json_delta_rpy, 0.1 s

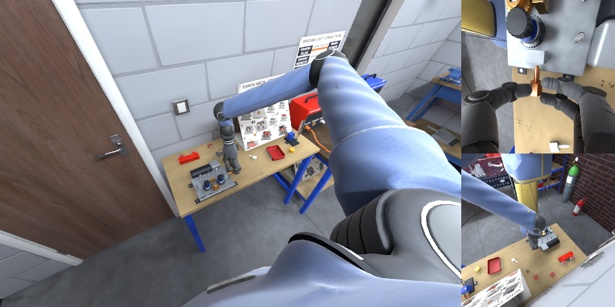R 660 -320 49, -30 0 -95, 95 5 -30, 13, tips 0 -22 159, 15 14 161, -15 14 160. Base. Camera 130 -43 814, 62 -30 -72, -44 -90 0

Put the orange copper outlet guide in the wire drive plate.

{"arm": {"position": {"x": 0.0, "y": 1.6, "z": 0.0}, "rotation": {"roll": -0.2, "pitch": -0.5, "yaw": 0.0}, "grip": 0.00}}
